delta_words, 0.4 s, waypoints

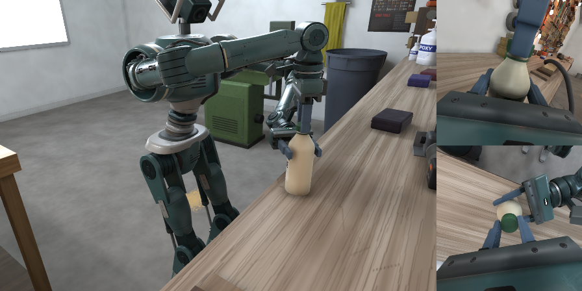R 205 270 723, 1 100 0, 5 0 100, 34. L 209 339 707, 13 2 -99, -99 -1 -13, 65. Camera 460, -1 41 91, 100 2 0

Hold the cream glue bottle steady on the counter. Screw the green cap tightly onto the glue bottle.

R right 1 down 3 away 1 tipaway 2 cw 47 close 34 L away 1 tipaway 0 close 10
